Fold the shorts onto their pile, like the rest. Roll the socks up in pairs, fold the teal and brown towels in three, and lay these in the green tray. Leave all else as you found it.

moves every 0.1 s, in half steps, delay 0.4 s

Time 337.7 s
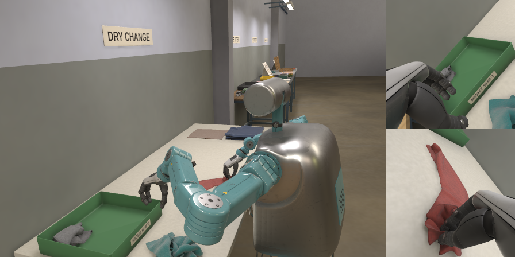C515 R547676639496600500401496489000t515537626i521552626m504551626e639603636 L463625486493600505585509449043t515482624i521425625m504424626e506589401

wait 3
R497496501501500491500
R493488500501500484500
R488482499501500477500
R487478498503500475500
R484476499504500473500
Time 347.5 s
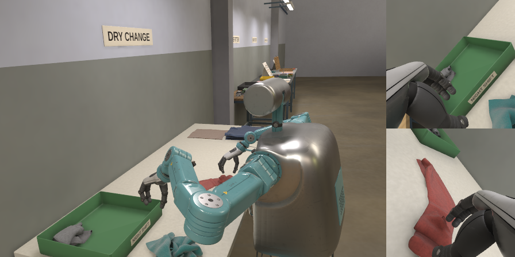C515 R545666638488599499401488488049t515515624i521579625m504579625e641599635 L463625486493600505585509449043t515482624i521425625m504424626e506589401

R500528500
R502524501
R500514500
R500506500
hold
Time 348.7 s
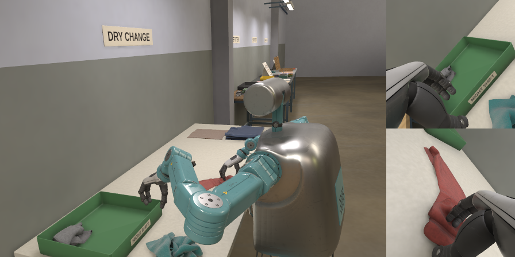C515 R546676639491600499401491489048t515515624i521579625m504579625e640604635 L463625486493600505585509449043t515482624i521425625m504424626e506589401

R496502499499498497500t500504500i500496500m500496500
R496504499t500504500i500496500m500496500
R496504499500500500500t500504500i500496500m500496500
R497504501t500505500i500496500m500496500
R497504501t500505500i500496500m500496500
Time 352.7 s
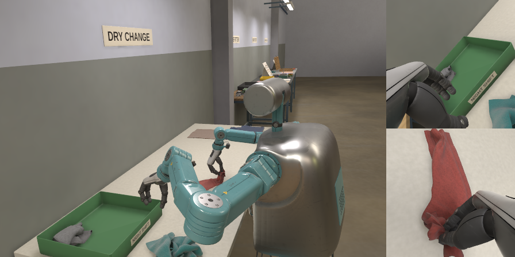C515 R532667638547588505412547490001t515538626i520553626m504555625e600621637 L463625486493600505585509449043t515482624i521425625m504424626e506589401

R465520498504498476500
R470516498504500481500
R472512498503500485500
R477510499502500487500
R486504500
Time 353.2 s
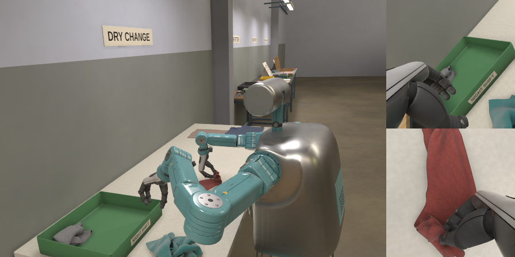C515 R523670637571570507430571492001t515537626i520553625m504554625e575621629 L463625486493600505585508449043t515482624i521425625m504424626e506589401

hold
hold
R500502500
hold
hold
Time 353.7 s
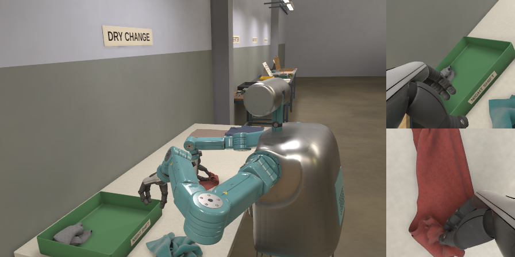C515 R517673637580559508441580493001t515537626i520553625m504554625e560617620 L463625486493600505585508449043t515482624i521425625m504424626e506589401

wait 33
R502498501t504531487i500483493m500492496
R502496501t502515494i501495497m500500498
R503496499t501496498i501510500m500510500
R504494501t500489499i500515500m501512500
R504496501t500487499i499513499m500512500
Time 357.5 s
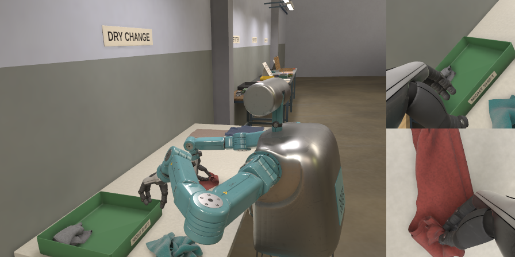C515 R517673637580560508441580493001t515537626i520553625m504554625e560618620 L463625486493600505585509449043t515482624i521425625m504424626e506589401

R503496499i499507500m500506501
R503496499t500496500i500502500
R504496501t500500501i500499501
R504496501t500501500i500499500
R503496499t500501500i500499500
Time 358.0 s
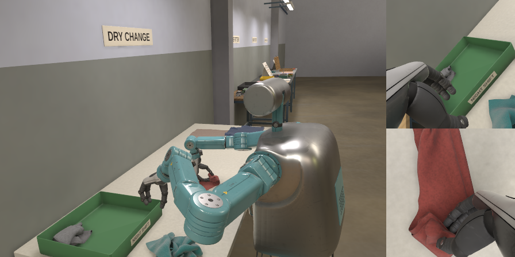C515 R518672637580560508441580493024t515528624i521567625m504567625e561618621 L463625486493600505585509449043t515482624i521425625m504424626e506589401

R502498501501500498500m500499500
hold
hold
hold
hold
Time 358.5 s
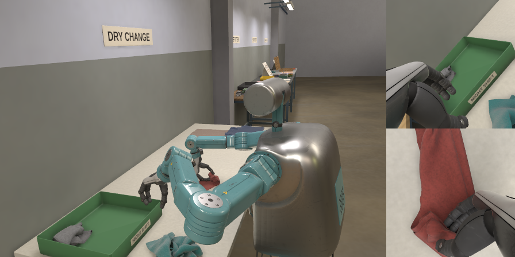C515 R518671637580560509441580493027t515526624i521567625m504568626e563618622 L463625486493600505585509449043t515482624i521425625m504424626e506589401

R485498497
R471498497
R465496495
R465492495501500503500
R469478496499500512500
R475462497497498522500
R486458500495498528500
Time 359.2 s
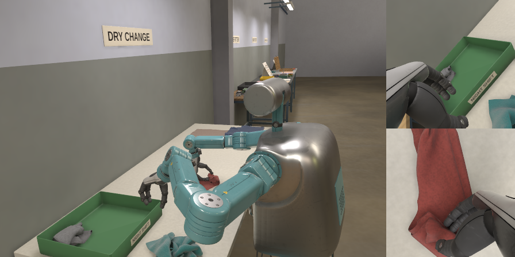C515 R516670637580559509441581494026t515526624i521567625m504567626e559616619 L463625486493600505585509449043t515482624i521425625m504424626e506589401

R493464500497500529500
R500474500496500531500e563510550
R504484501493500534500
R512490501493498534500
R513492502495498535500
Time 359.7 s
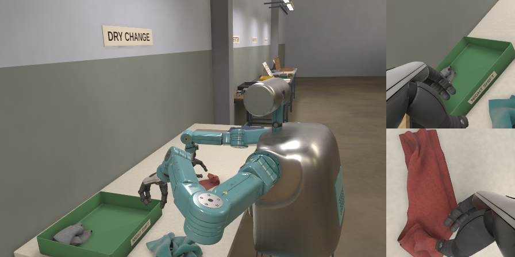C515 R508664636571570508431572492026t515526624i521567625m504567626e558613620 L463625486493600505585509449043t515482624i521425625m504424626e506589401

R516492501494500537500
R520494502494500537500
R526494501493498534500
R528496502493498534500
R530498502493498534500
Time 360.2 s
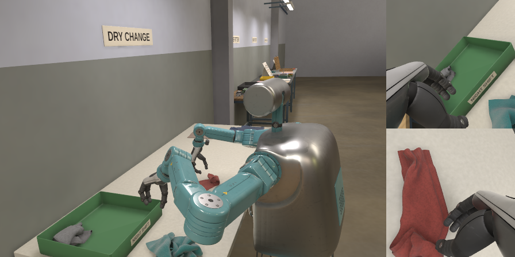C515 R508660636546588506412547488026t515526624i521567625m504567626e576618631 L463625486493600505585508449043t515482624i521425625m504424626e506589401

R535498502495498533500
R538498502496498531500
R539500503494498530500
R541500504495498528500
R541500504495500525500
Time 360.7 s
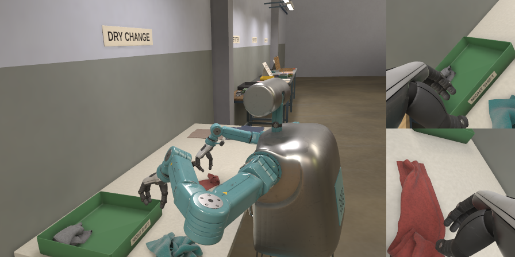C515 R514659636515599502402515486026t515526624i521567625m504567626e599623637 L463625486493600505585509449043t515482624i521425625m504424626e506589401

R540500501497500522500
R535502502498498518500
R522502503498498511500
hold
R500500500
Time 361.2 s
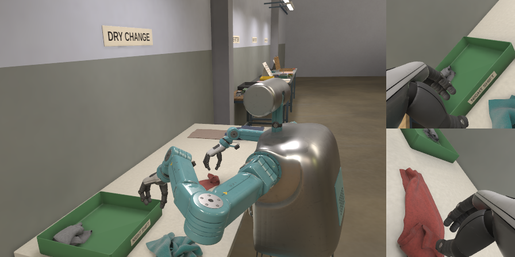C515 R522658636490599498402490484026t515526624i521567625m504567626e623620637 L463625486493600505585509449043t515482624i521425625m504424626e506589401

hold
R503500499t500499500i500501500m500502500
R515506503500502500500
R527514506500504500500
R533520508500506500500t500499500i500501500
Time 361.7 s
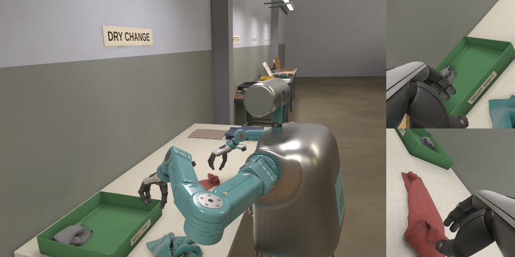C515 R528659637479598496404479484026t515526624i521567625m504567626e632616636 L463625486493600505585508449043t515482624i521425625m504424626e506589401

R530524509500506500500
R523528506500506500500
R514532505500506500500
R502534501500506500500
R490536500
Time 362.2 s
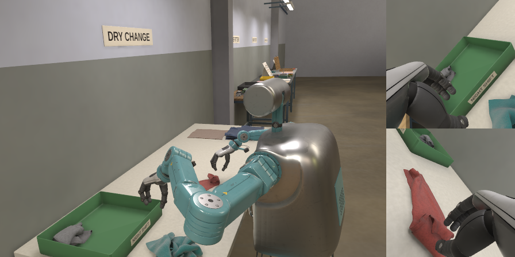C515 R532661638479598497403479486028t515525624i521568625m504569626e636611636 L463625486493600505585509449043t515482624i521425625m504424626e506589401

R480526498
R472514498
R470506498
R471502497
R482500498
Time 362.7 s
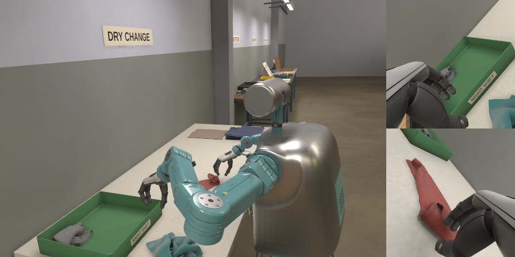C515 R535668639479598498403479491029t515525624i521569625m504569626e637612635 L463625486493600505585509449043t515482624i521425625m504424626e506589401

hold
R500500500
hold
hold
hold
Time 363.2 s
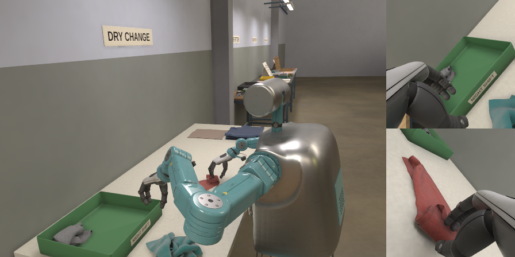C515 R528671638479598498403479491029t515525624i521569625m504569626e632620634 L463625486493600505585508449043t515482624i521425625m504424626e506589401

R499508502
R499518502499500497500
R497522501
R497518501
R500512500
hold
Rm500500499
hold
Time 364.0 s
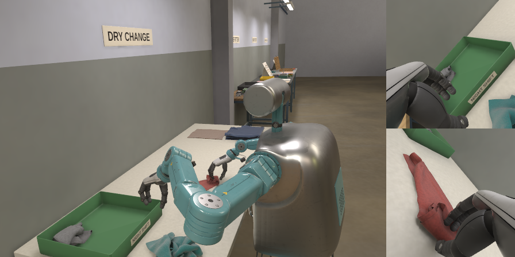C515 R528674638480598498402480491029t515525624i521569625m504569626e631622634 L463625486493600505585508449043t515482624i521425625m504424626e506589401

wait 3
R500504500t500502500i500498500m500499501
R497504501502500501500t500505500i500495500m500496501
R497504501i500495500
R497504501500500500500t500504500i500495500m500495500
R498506499t500504500i500494500m500494500
R498506499t500504500i500494500m500494500
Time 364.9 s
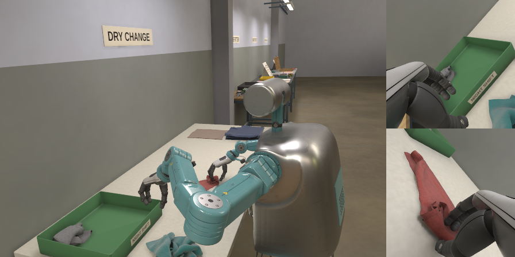C515 R528676638480598498402480491029t515525624i521569625m504569625e631623634 L463625486493600505585509449043t515482624i521425625m504424626e506589401

Rt500504500i500493500m500494500
R500508500t500505500i500492499m500494499
R500508500t500505500i500491499m500493499
R500510500t500506500i500496499m500493499
R500510500t500507500
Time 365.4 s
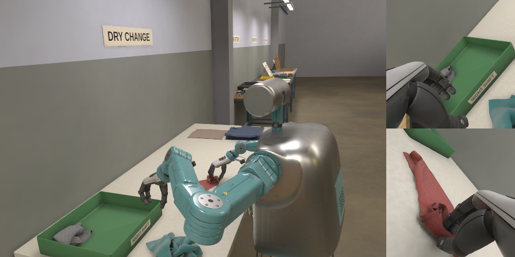C515 R527676638479598498403479491018t515531624i521563626m504563626e630624634 L463625486493600505585509449043t515482624i521425625m504424626e506589401

R500510500t500506499m500499499
Rt501513496i499488497m500495498
Rt502524490i498481493m501490496
Rt503531486i498476490m501487495
Ri498477490
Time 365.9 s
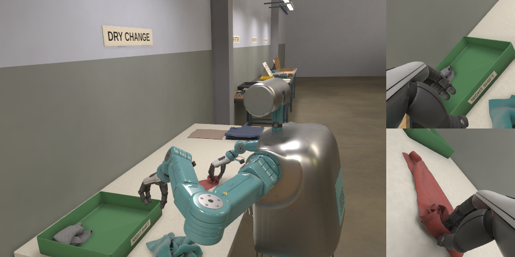C515 R526675638478598498403478491008t515534626i522558626m504557626e630624634 L463625486493600505585509449043t515482624i521425625m504424626e506589401

hold
hold
hold
R499502497500496490500
R495494497501492484500
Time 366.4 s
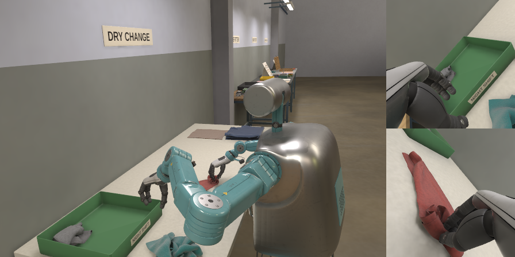C515 R526675638478598498403478491002t515538625i521555626m504555626e630624634 L463625486493600505585509449043t515482624i521425625m504424626e506589401

R491484496502492480500
R491478496503490478500
R488478497504490476500
R486478495503488475500
R483480493504488473500
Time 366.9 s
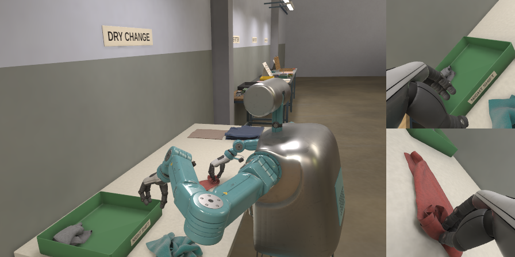C515 R526675638484599498402484489000t515538625i523553626m505553625e627624634 L463625486493600505585508449043t515482624i521425625m504424626e506589401

R481480492506488473500
R481482492508486471500i496480491
R478486493509486470500
R477490491509486470500
R476492489510486471500t504530486
